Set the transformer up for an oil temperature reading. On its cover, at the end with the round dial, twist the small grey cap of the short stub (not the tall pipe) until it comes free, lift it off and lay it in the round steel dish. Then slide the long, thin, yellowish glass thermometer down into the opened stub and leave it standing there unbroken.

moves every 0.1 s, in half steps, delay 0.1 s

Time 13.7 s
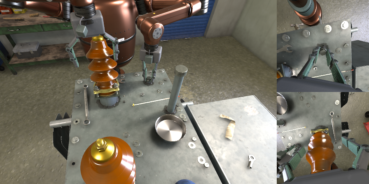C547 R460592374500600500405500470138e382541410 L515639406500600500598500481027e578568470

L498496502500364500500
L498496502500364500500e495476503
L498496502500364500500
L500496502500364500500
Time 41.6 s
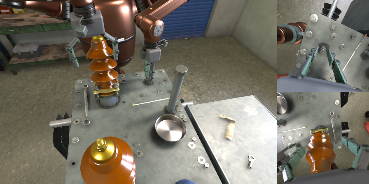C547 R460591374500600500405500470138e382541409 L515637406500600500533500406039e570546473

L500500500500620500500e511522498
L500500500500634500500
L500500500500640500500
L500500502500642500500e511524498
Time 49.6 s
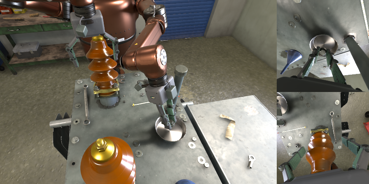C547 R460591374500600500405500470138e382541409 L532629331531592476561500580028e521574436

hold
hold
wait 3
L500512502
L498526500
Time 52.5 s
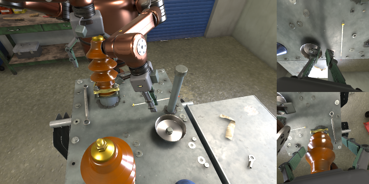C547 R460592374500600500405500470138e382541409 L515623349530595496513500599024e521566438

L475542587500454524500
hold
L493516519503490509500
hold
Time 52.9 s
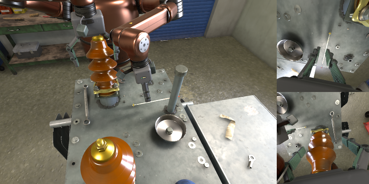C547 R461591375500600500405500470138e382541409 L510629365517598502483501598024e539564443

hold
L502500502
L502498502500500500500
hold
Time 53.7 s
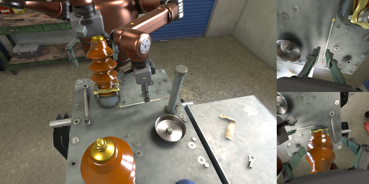C547 R460591374500600500405500470138e382541410 L510630365515599503481499598024e540565443

R496460479 L486506502507492517500
R487448469 L482510501507492516500
R465444457 L475512502506494511500
R440448451 L467516502
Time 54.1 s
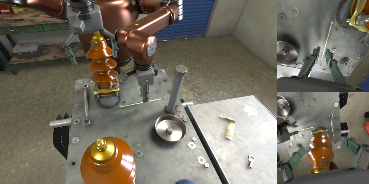C547 R460587372500600500405500470138e384539410 L508630365506600507478494597024e539567443

R414460444 L461518503501498504500
R395472441 L459520503
R386480441 L461520501
R386486445 L465518502
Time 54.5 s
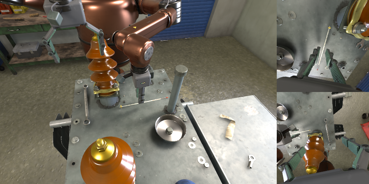C547 R448578363500600500405500469138e380539411 L502633365502600510476491597024e537569441

R400490456 L471516501
R422494468e464498508 L479510502
R451498481 L487506502
R475498492
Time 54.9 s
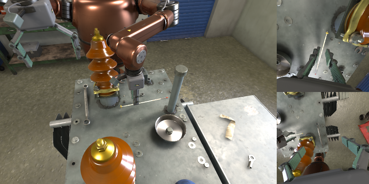C547 R431577355500600500405500470138e372540412 L497636366502600510476491597024e535570440

hold
hold
hold
hold
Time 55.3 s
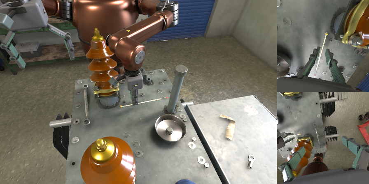C547 R427576354500600500405500469138e370539413 L496637366501600510476491597024e535571440

hold
hold
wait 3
L496508499498500502500
L492518499493498503500
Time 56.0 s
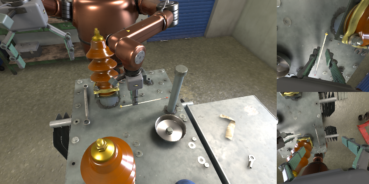C547 R427577354500600500405500470138e370539413 L496637366501600510476491597024e535571440

L490528498493498505500e517508505
L492530499493498505500e517506505
L496528499
R500498502 L498524502
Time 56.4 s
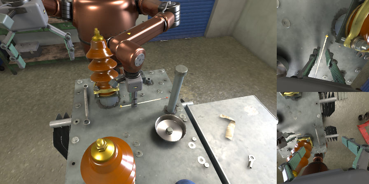C547 R427577354500600500405500470138e370539413 L495641365499600506475494597024e537572441

hold
hold
L500506502500500500476
hold
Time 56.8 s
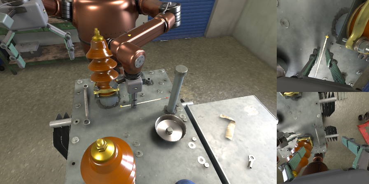C547 R427576354500600500405500470138e370539413 L495643365499600505475495597024e538573441

hold
L500506502
hold
hold
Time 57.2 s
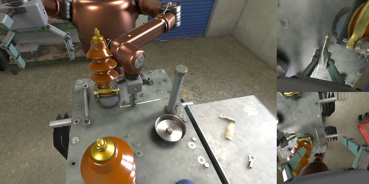C547 R427576354500600500405500470138e370539413 L495643365499600505475495597008e538573441

hold
hold
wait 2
L500488502
L502470502500498500500
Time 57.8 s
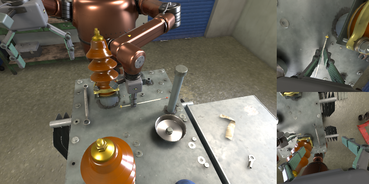C547 R427576354500600500405500470138e370539413 L495643365499600505475495597008e538573441

L506438499498492502500
L513412498493482505500
L521410496488466510500
L532422493485452516500e560460539
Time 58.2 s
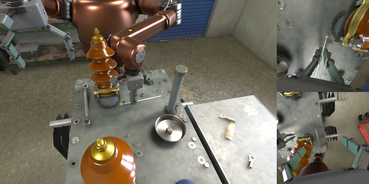C547 R427576354500600500405500470138e370539413 L495636365498600504471496596008e539569442

L539442497486442524500e575470546
R502500500 L544450502487442530500
L544450516487450540500
L541444534487462551500
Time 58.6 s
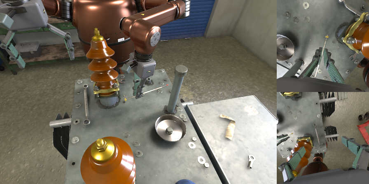C547 R427576354500600500405500470138e370539413 L500625364489599495449499586008e550564448

L537436553490482559500
L532432571489502563500
L527434578489520563500
L523436577485530560500
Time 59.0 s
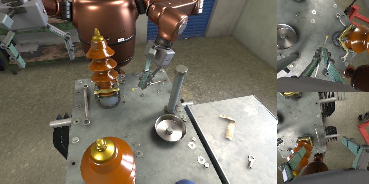C547 R427576354500600500405500470138e370539413 L507615371460590483435485575008e570566463

L520440573483536560500e567550579
L518442570480538557500e555556569
L521446567476536557500e547562559
L521448567474536556500e538570551
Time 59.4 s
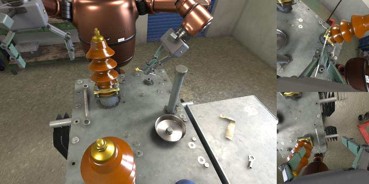C547 R427576354500600500405500470138e371539413 L511606382434573485453474584008e583574477

L521450563472534558500e531576544
L520452562470532558500e524596539
L520454558466528557500e516618535
L520460560464524557500e507634530
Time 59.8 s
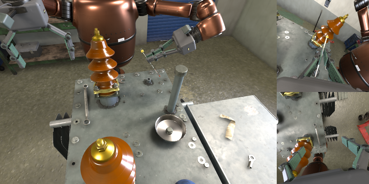C547 R428576354500600500405500470138e370539413 L514597392412547491477476594008e590585485

L523472557464520557500e496646526
L521484552466516553500e484648522
L517506540475510540500e475636514
L510520526483506529500e470614507
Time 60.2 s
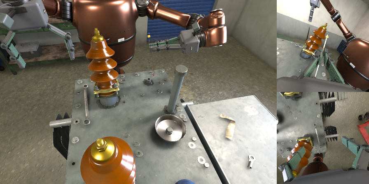C547 R428576354500600500405500470138e371539413 L518591403401513497496493600008e590607490

L504522513
L501514506
hold
hold
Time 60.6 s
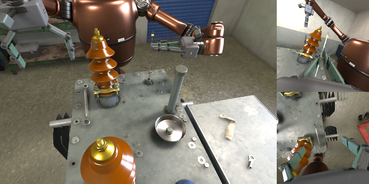C547 R428576354500600500405500470138e371539413 L520593406400500499499500600008e587621491

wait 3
L498500500
L496500499
hold
L498500500
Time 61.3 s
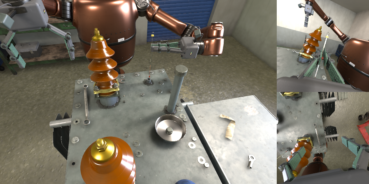C547 R428576354500600500405500470138e371539413 L520594406400500499499500600008e587621491

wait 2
L500502502
L500506502e492516497
L498510502e489522494
L498512502e485528493
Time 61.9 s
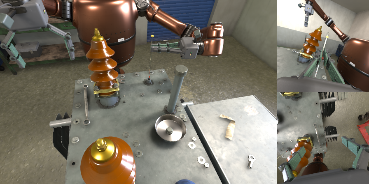C547 R427576354500600500405500470138e370539413 L520594406400500499499500600008e586622491

L498512500e489522494
L500512502
L500512502
L500512502498500500500
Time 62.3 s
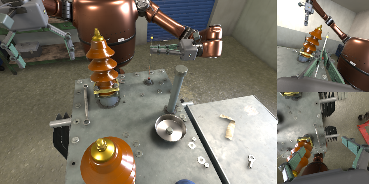C547 R427577354500600500405500470138e371539413 L519597406400500499499500600008e584626490

L498512500
L498512500
L498510500
hold
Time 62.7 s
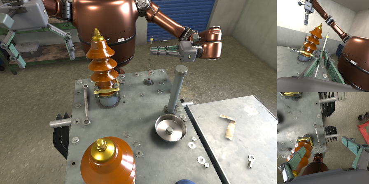C547 R428576354500600500405500470138e371539413 L519599406400500499499501600008e584627491

hold
L500500502
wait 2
L500514500
L500532500
L500560500
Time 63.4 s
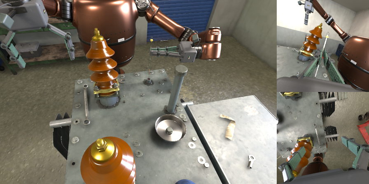C547 R428576354500600500405500470138e371539413 L519599406400500499499501600008e584628491

L500580502e488534512
L500596502e485538514
L500602502e485538514
L498594502e484534509
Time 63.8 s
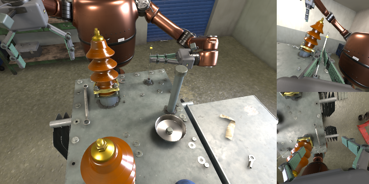C547 R428576354500600500405500470138e371539413 L519611406400500499499501600008e582633493

L498580500e486530508
L500560500e489520504
L500546502
L500528502
